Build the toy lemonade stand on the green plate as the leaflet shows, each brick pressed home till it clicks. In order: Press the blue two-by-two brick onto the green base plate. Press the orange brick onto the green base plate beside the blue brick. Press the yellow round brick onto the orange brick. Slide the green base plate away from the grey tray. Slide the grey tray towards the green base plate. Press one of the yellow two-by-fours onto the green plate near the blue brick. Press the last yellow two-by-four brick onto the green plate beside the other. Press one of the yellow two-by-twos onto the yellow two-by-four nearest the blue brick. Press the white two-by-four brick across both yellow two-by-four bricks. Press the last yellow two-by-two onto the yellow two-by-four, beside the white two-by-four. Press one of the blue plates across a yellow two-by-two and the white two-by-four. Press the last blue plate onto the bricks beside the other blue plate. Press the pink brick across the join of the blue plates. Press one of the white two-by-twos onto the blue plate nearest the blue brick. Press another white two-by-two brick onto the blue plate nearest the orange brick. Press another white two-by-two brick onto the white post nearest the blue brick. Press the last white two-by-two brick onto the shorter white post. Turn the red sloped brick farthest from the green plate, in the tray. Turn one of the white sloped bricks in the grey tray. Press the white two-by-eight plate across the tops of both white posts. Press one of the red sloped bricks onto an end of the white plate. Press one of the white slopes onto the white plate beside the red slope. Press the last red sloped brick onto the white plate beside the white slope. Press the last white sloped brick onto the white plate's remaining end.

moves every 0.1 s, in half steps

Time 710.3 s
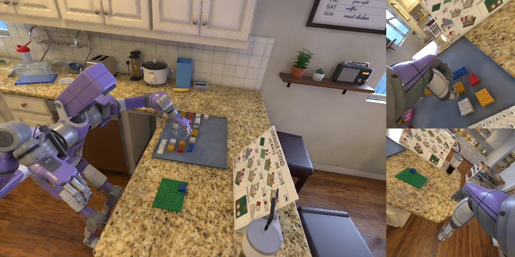C536 R417638350500600500596500473096t515488623i521606624m504606625r487607622e350643327 L497680484501600499401501513040t515481624i523426625m506426625r490460566e439661549

L492500602
L492500602501498501500
L492498602
L492498608
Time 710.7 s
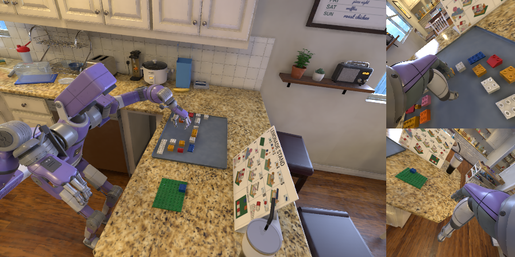C536 R417638349500600500596500473096t515488623i521606624m504606625r487607622e350643327 L495680506500600500401500512040t515481624i523426625m506426625r490460566e423657563

L492498605
L492498605501498501500
L492500599
L492500596
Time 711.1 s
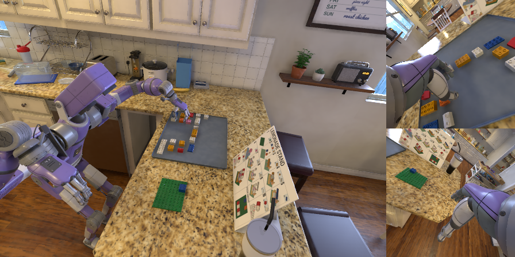C536 R417638349500600500596500472096t515488623i521606624m504606625r487607622e350643327 L493680529499600500401499511040t515481624i523426625m506426625r490460566e408650570

L492498585
L495498571
L496500552
L497500540
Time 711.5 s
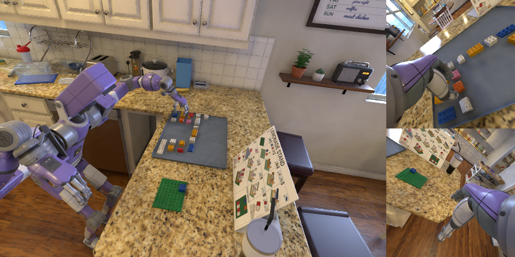C536 R417638350500600500596500472096t515488623i521606624m504606625r487607622e350643327 L492679545499600500401499511040t515481624i523426625m506426625r490460566e399645573

L499500521501498501500
L499500507
hold
L500500500
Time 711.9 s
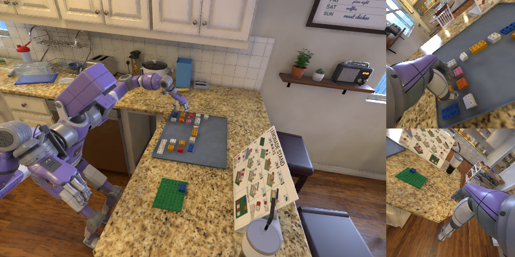C536 R417638349500600500596500472096t515488623i521606624m504606625r487607622e350643327 L492679548499600501401499511040t515481624i523426625m506426625r490460566e399645573

L501504499t500498500i501501500m500502500
L510516490499500499500t500494500i500503500
L517530480t500498500i500501500
L515544482t500493499i500503499m500503499r500500499
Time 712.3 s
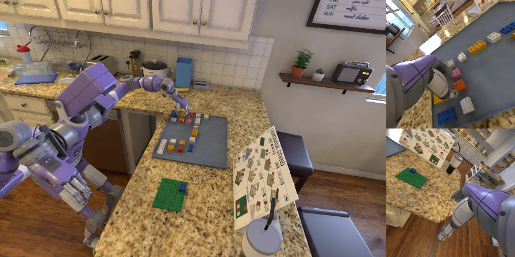C536 R417638349500600500596500472096t515488623i521606624m504606625r487607622e350643327 L494684545499600500401499511035t515478624i523428625m506427625r490460566e400646572

L510552490500500497500t500501500i500499500m500500501r500501500
L504546496i500499500m500499500
L500534500r500500501
L500518500
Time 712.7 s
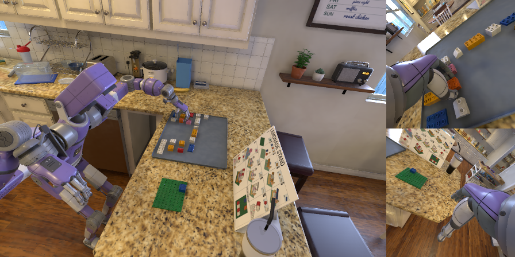C536 R417638350500600500596500472096t515488623i521606624m504606625r487607622e350643327 L495693544501600500401500511035t515478624i523427625m506428625r490460566e400646572

hold
Lt500501500
Lm500500501
Lt500498500i500502500m500501501
Lt500495500i500504500m500504500
Lm500505500
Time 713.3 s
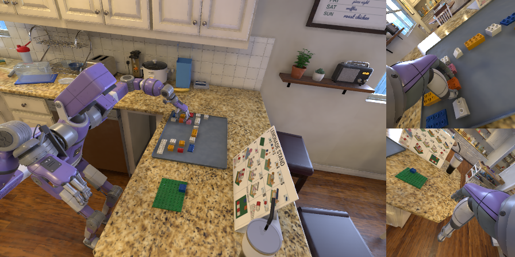C536 R417638349500600500596500472096t515488623i521606624m504606625r487607622e350643327 L495693544501600500401501511031t515476624i523430625m506430625r490460566e400646573

Lt500496500i500504500m500505500
Lt500501500i500504500m500499500
Lt500499500i500499500m500501500
Lt501485496i499505498m500507497r500500498
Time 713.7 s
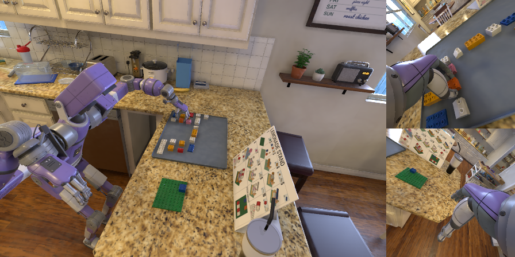C536 R417638349500600500596500472096t515488623i521606624m504606625r487607622e350643327 L495693544501600500401501511030t515476624i524431625m506431625r490460566e400646573

Lt503470490i499512496m500514495r500500497
Lt504462484i498518494m499518492
Lr500500497
Li498519495m499519493r500500497
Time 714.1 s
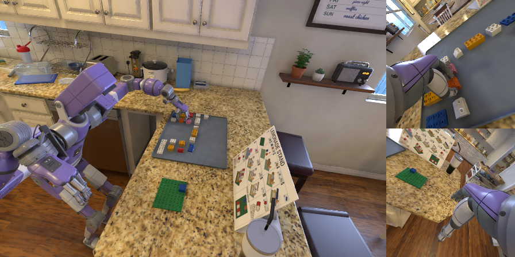C536 R417638349500600500596500472096t515488623i521606624m504606625r487607622e350643327 L495693544501600500401501511025t516472624i523432625m505432624r490460563e400646573

Li498519494r500500497
Lr500500497
hold
L500500500m500518492r500499497
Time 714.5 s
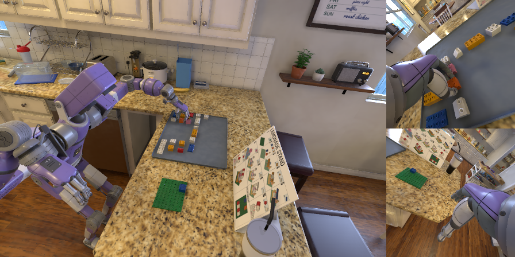C536 R417638349500600500596500472096t515488623i521606624m504606625r487607622e350643327 L495692544501600500401501511025t516473624i523432625m506433625r490460559e400646573

L500486500
L501468496
L501452479t502471489i498515496m499515494r500499498
L501448459t501475491i498513496m499513495
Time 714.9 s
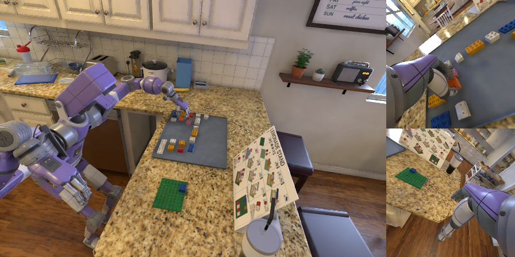C536 R417638350500600500596500472096t515488623i521606624m504606625r487607622e350643327 L495685541501600500401501511025t516473624i523432625m506433625r490458557e401646572

L502462426
L504482402r499499499
L505494392500502500500t502472490m500514495
L505500392t503469488i499515495m500515494e568532471
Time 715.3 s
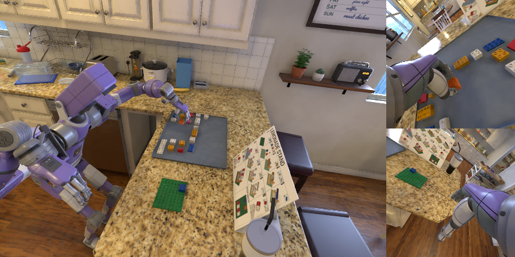C536 R417638349500600500596500472096t515488623i521606624m504606625r487607622e350643327 L496681520501600500401501511026t515473624i523432625m506432625r489457555e412653569

L505502390t503465486i498517495m499517493e575526461
L505500390t504464484i498518494m499518492e576528454
R500500500 L504502391499502501500
L504502388
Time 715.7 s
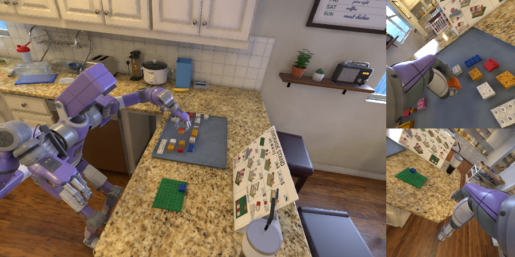C536 R417638350500600500596500472096t515488623i521606624m504606625r487607622e350643327 L497682496500600499401500512025t515473624i523432625m507432625r489457555e429659558

L505502392
L504502394
L504502391500502500500
L505500392t503468487i498516495m499517493
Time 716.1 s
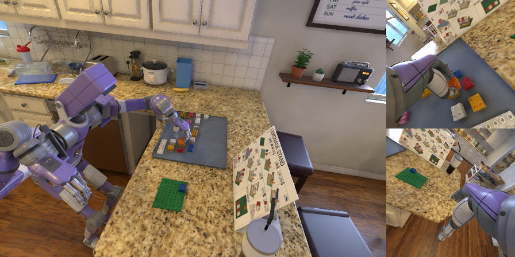C536 R417638350500600500596500472096t515488623i521606624m504606625r487607622e350643327 L498682472500600499401500513025t515473624i523432625m507432625r489457555e444663542

L504502391t503469488m499516493e552500411
L502502390t503468487m499517493e545496409
L504502388t502475491i499513496m499513495e539496406
L504502391499502499500
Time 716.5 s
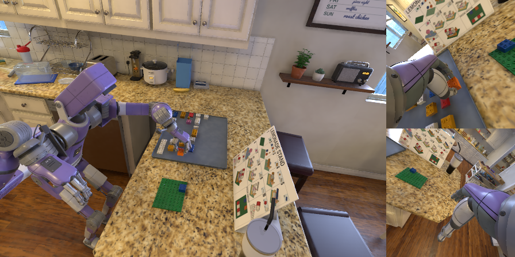C536 R417638350500600500596500472096t515488623i521606624m504606625r487607622e350643327 L499682447500600499401500513026t515473624i523432625m506432625r489457555e455663521

L504500394t502473490i499514496m499514494
L504502394t503469488i498515495m499516493
L504502388t504466486i498517495m499518493
L505502390t504464485i498518494m499518492
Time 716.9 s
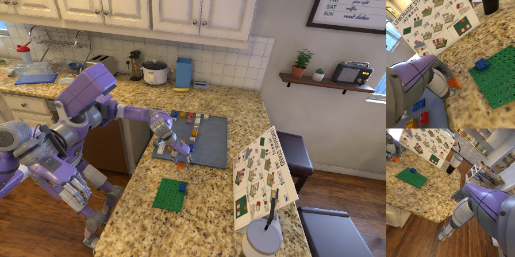C536 R417638350500600500596500472096t515488623i521606624m504606625r487607622e350643327 L499682423500600499401500513025t515473624i524432625m506433625r489457555e459662499

L505500392500502497500e497480401
L504502394e490476402
L505500395e483476401
L504502400e476476405
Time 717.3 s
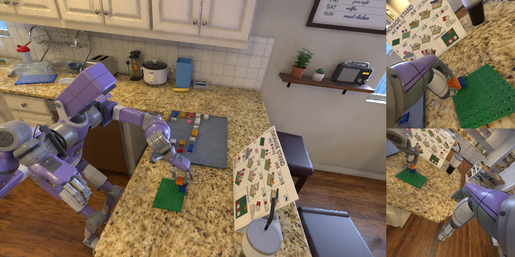C536 R417638350500600500596500472096t515488623i521606624m504606625r487607622e350643327 L500683403500600500401500514025t515473624i524433625m506433625r489457555e456657476

L504502411e471472415
L502504426e471464432
L504508445e474468452
L504510462e480480463
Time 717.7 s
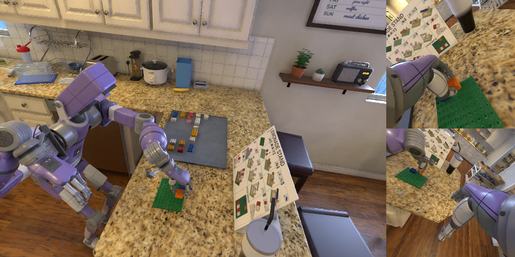C536 R417638350500600500596500472096t515488623i521606624m504606625r487607622e350643327 L501684385500600500401500514025t515473624i524433625m505433625r489457555e450650460

L503508480e489492483
Lt503467487i497517495m500517493
Lt502475491i498513496m500513495
hold
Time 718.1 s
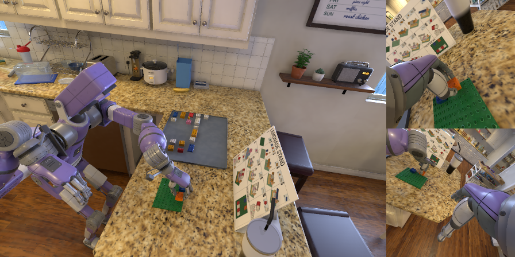C536 R417638350500600500596500472096t515488623i521606624m504606625r487607622e349642327 L501685384501600499401501514026t515473624i524432625m506433625r489457555e449649457

L501500501499502499500
L501506501
L500514503499504499500e509504514
L499522501e507504516
